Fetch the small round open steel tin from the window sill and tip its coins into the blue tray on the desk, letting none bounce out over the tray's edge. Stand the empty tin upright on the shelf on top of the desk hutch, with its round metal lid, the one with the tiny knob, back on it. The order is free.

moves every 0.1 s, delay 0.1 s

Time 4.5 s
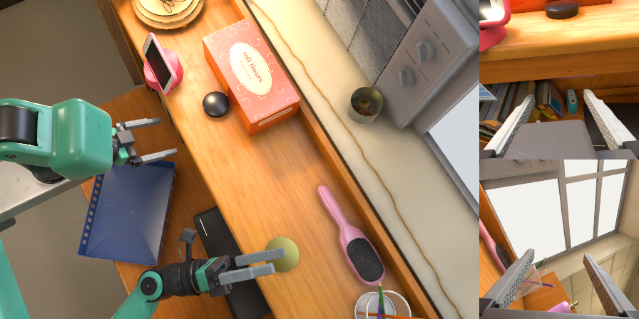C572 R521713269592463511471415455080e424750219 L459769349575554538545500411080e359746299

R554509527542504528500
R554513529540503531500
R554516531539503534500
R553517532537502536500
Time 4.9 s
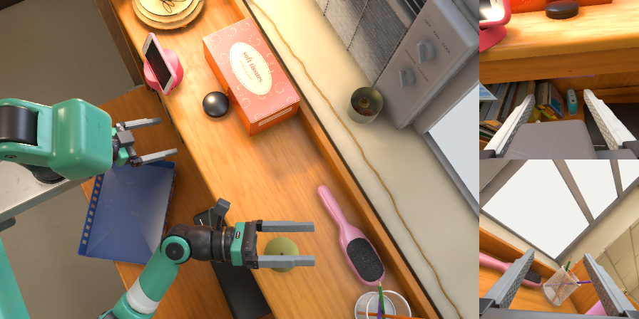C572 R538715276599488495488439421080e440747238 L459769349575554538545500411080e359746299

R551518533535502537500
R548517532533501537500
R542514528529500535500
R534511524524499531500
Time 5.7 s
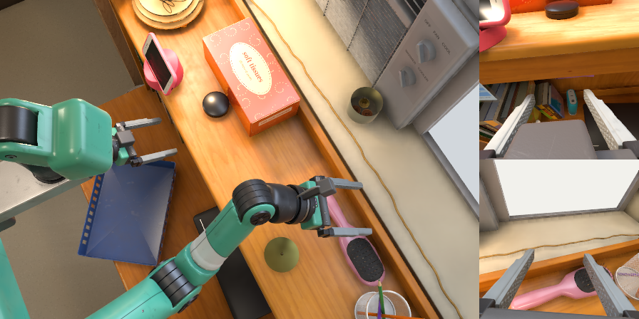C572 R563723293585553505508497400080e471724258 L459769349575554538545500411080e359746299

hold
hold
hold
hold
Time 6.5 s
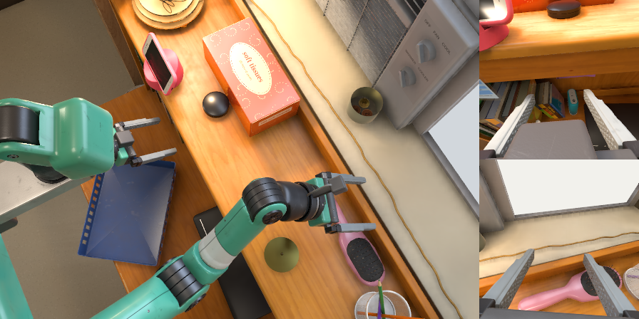C572 R564724296582556510512500401080e474722259 L458769350574554539547500412080e359746298

B511475558
B512471567
R500500500 B514469573
B514469575
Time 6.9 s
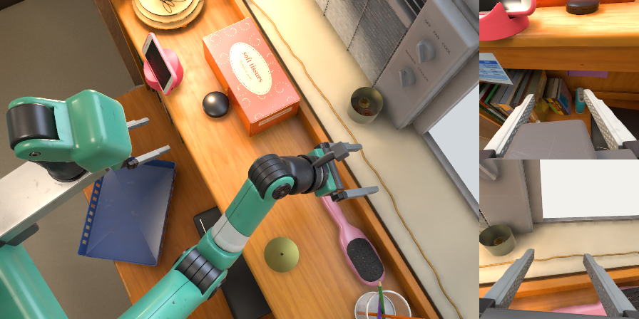C572 R566724316579556523528500404080e482722263 L452769351567554551561500421080e363746284

B514470573
B512472567
B511476558
B508481545
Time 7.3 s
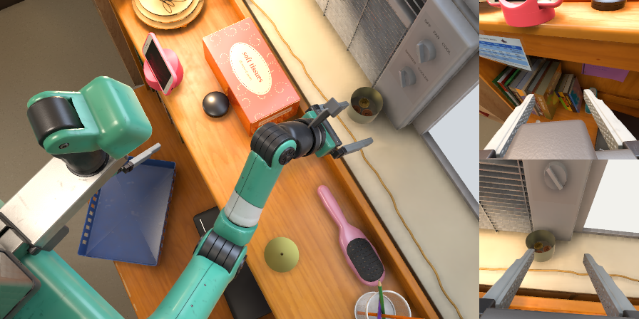C572 R563724340573556539547500412080e492722271 L444769350555554564576500435080e371746267

B506487531
B502494515
hold
hold
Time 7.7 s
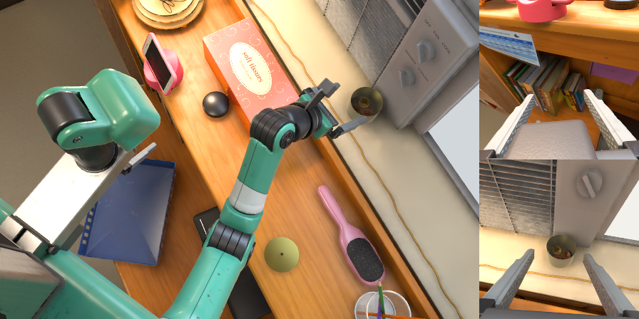C572 R561724349570556545554500416080e496722276 L441769350549554568581500441080e376746260

hold
hold
R502503501
R504506502
R509513504
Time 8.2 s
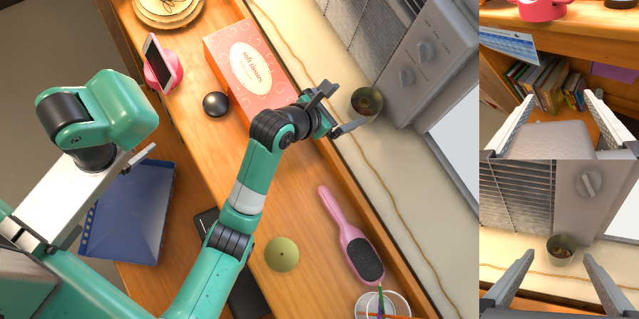C572 R561724349570556544554500416080e496722276 L441769350550554568581500441080e376746260

R513519506
R519528508500501500500
R523533511
R526534513
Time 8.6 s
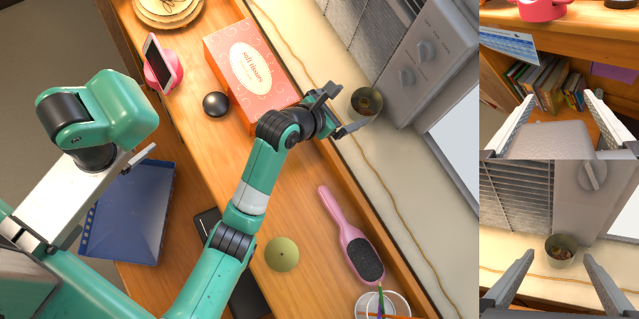C572 R564729350570556544554500416080e497722275 L441769350550554568581500441080e376746260

R527530514
R525524514
R521519513501500500500
R517514510
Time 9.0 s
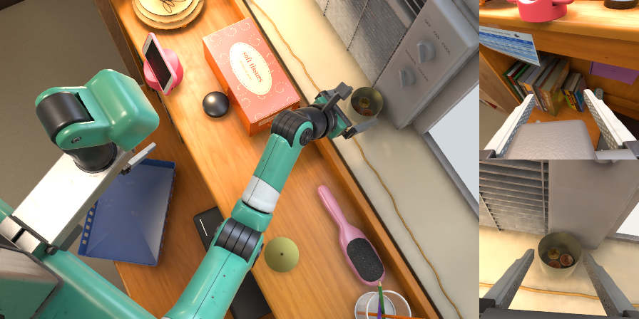C572 R572739354570557543553499415080e500719276 L441769350550554568581500441080e376746260

R512510507
hold
hold
R501501501
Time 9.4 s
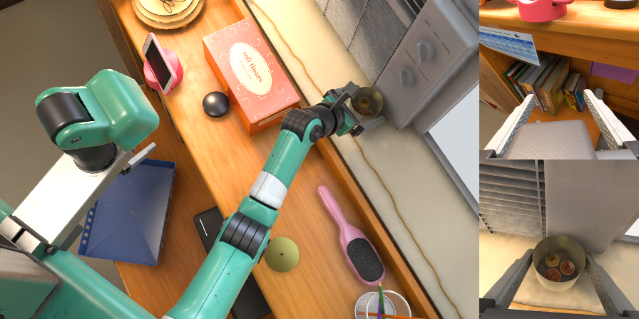C572 R577742357570556544553500415080e503715278 L441769350550554568581500441080e376746260

R501500501
hold
hold
hold
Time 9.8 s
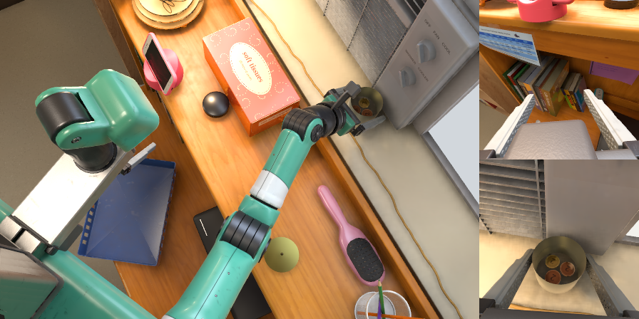C572 R577743357570556544553500415080e503714278 L441769350550554568581500441080e376746260

R500500500500500500476
hold
hold
hold
hold
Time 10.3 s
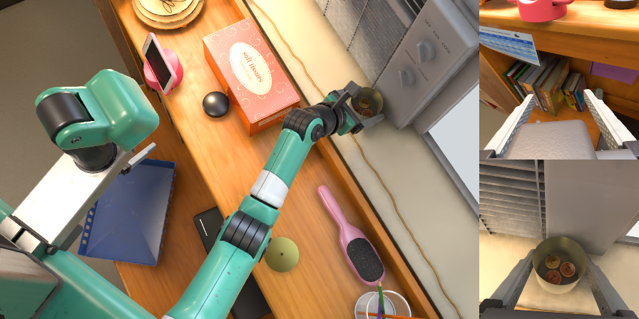C572 R577743357570556544553500415070e503714278 L441769350550554568581500441080e376746260

hold
R500500500500500500490
R500496500500500500490
R499489499500500500490
R495477497
R490467494
R478461487
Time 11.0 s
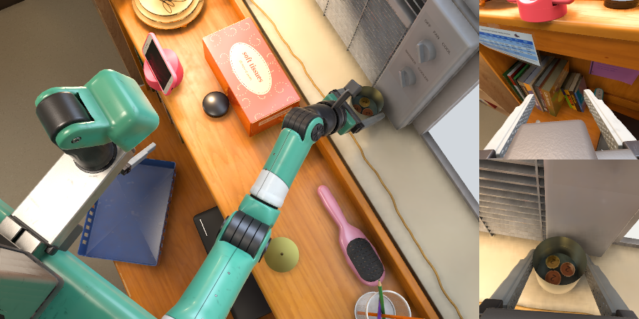C572 R577740357570556544553500415070e503714278 L441769350550554568581500441080e376746260

R467461479
R455467470500499500500
R446477463499498500500
R441488459499496500500
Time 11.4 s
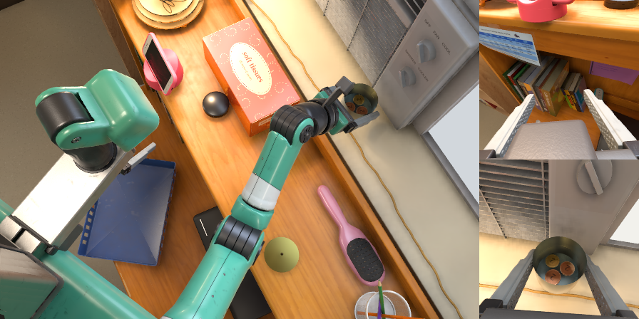C572 R568728352570556544553500415070e499719276 L441769350550554568581500441080e376746260

R438496457499496500500
R437501457500496500500
R436504457500496500500
R436506459500495500500
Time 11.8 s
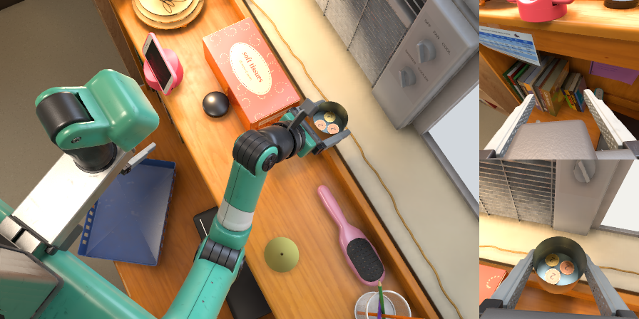C572 R550725339568556547557500418070e490730269 L441769350550554568581500441080e376746260

R435508461499495500500
R434511464499495501500
R435513467499495501500
R440514473500496501500
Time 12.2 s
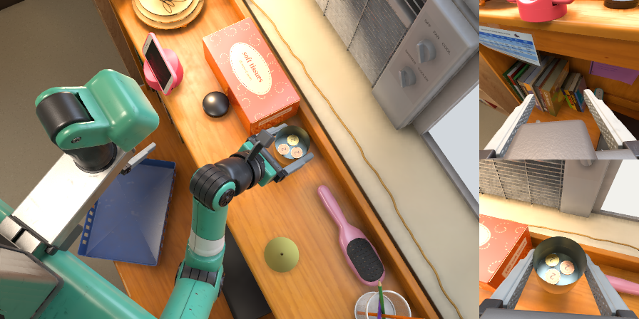C572 R530727328566556551561500421070e480739260 L441769350550554568581500441080e376746260

R448513478500496500500
R461511485500497500500
R473508490
R484505495
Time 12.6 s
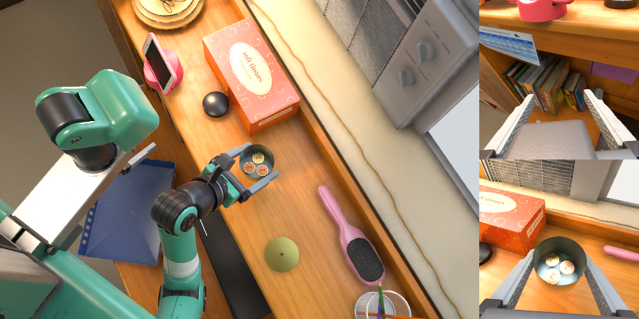C572 R513731320563556554565500424070e472744252 L441769350550554568581500441080e376746260

hold
hold
hold
hold
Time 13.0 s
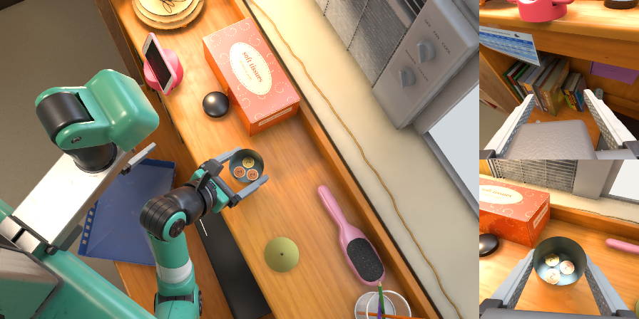C572 R509732319563556554565500424070e470745250 L441769350550554568581500441080e376746260

B500501500
B497507500
R500500500 B491518500
B485532500
B479544500
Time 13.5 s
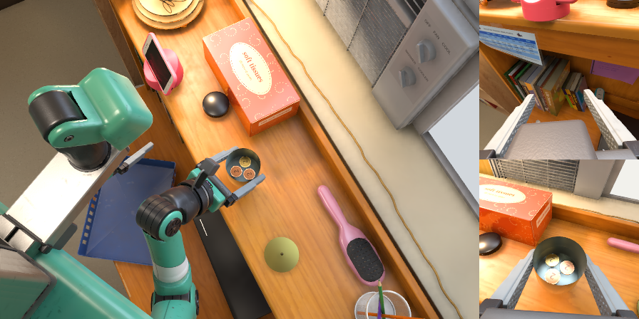C572 R506732320563556554565500424070e467745251 L438769351550554568581500441080e372746260

B476552500
B474556500
B473557500
B474553500
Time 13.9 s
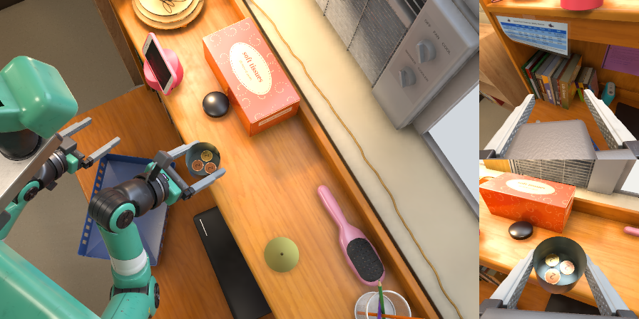C572 R484733324563556554565500424070e445745255 L416769355550554568581500441080e350746265

B478546500
B483537500
B489525500
B495511500
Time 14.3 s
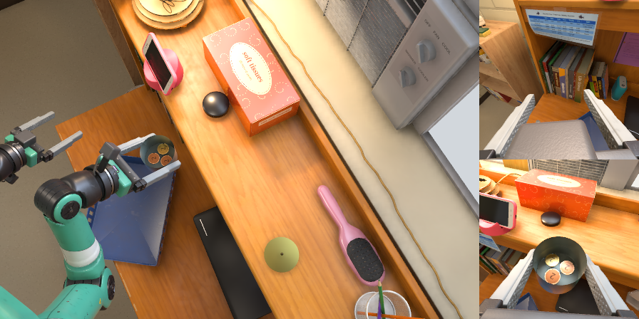C572 R462733328563556554565500424070e423745259 L394769359550554568581500441080e329746269

hold
R501499499500499500500
R500500500
hold
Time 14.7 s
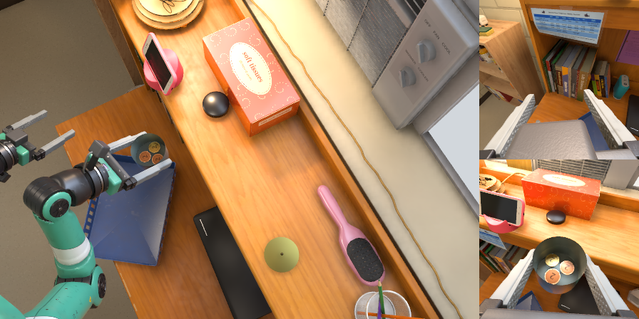C572 R459733329563556554565500424070e420745260 L392769360550554568581500441080e326746269

hold
hold
R500501500 L500501500
R500504500e500504500 L500504500e500504500
R500509500e500510500 L500510500e500510500
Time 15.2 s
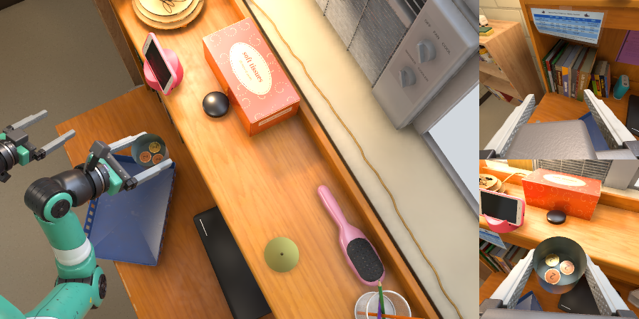C572 R459733329562556554566500425070e421745259 L392769360550554568581500441080e326746269

R500516500e500517501 L500517500e500517500
R500523500e500523500 L500523500e500523500
R500529500e500528498 L500529500e500527499
R500534500e500531496 L500534500e499529499
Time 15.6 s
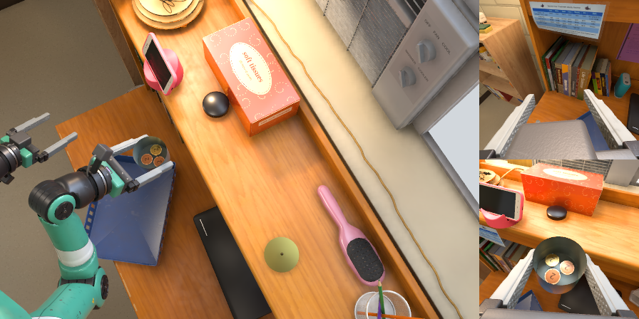C572 R459738329562556554566500425070e421749259 L392774360550554568581500441080e326750269

R500534500e500531496 L500535500e499530499
R500533500e500531498 L500533500e500530499
R500531500e500530499 L500531500e500530500
R500530500e500530500 L500530500e500530500
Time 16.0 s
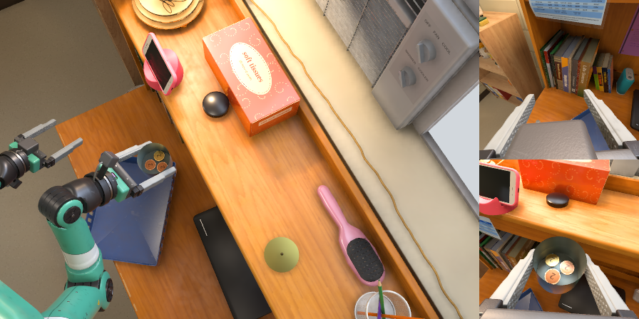C572 R459748329562556554566500425070e421759258 L392784360550554568581500441080e326759269

R500530500e500530500 L500530500e500530500
R500530500e500530500 L500530500e500530500
R500529500e500530501 L500529500e500530500
R500529500e500530500 L500529500e500530500
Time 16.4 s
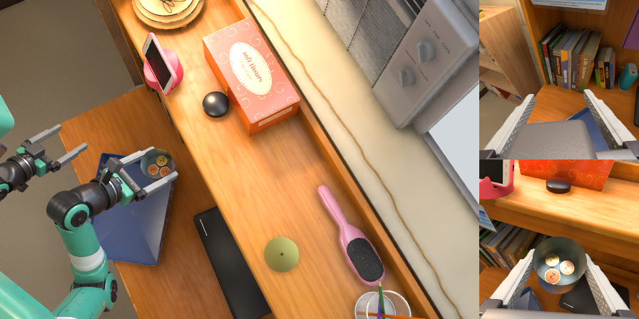C572 R459758329562556554566500425070e421768258 L392794360550554568581500441080e326768269

R500529500e500530500 L500530500e500530500
R500530500e500530500 L500530500e500530500
R500530500e500530500 L500530500e500530500
R500529500e500530501 L500529500e500530500
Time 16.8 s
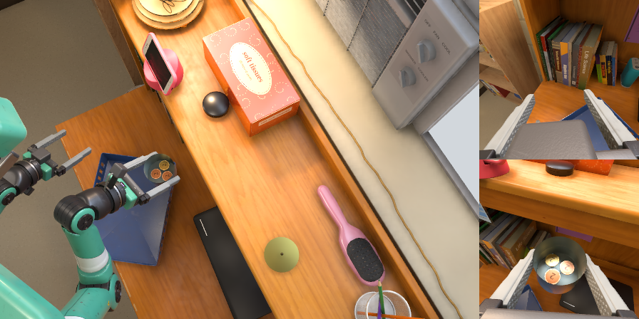C572 R459767329562556554566500425070e421777258 L392803360550554568581500441080e326777269

R500529500e500530501 L500529500e500530500
R500529500e500530501 L500529500e500530500
R500529500e500530501 L500530500e500530500
R500529500e500530501 L500530500e500530500
